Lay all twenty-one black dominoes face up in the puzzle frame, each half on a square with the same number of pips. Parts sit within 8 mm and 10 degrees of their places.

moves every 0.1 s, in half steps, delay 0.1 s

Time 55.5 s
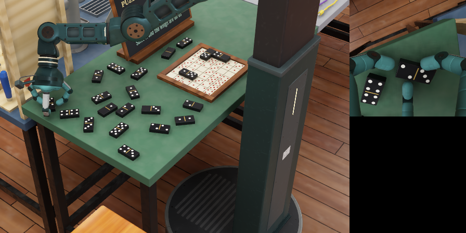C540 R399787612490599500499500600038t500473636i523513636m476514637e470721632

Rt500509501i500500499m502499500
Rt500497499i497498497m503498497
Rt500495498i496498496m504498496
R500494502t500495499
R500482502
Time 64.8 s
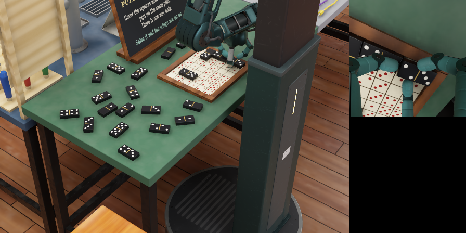C540 R549784673501599513573508432034t500475636i522513637m478513637e514717610

Rt500494501i505503500m495503500
hold
hold
R500496500
R500488500
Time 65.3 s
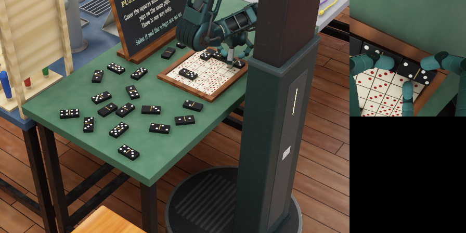C540 R549784673501599513573508432046t500468637i527515637m473515637e513717610

R494478499494490499500
R486472498488474497500
R469474493479454496500
R448482482470434497500
R428488472466422500500
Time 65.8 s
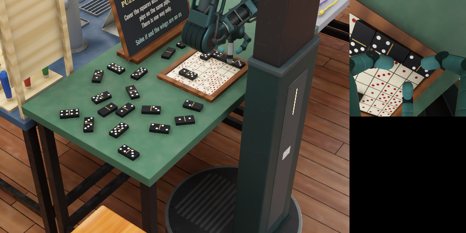C540 R544778671502600501588499453046t500468637i527515637m473516637e524719607

R415494463466424504500
R407496458469428508500
R400498455471434511500
R399498445475434513500
R400498435479430514500
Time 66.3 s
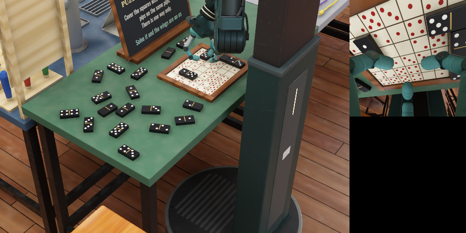C540 R521776660507597476598498519046t500468637i527515637m473516637e543721612

R406498420482424518500
R415498405483418524500
R427498392487414530500
R442500382492414533500
R454500378494420535500
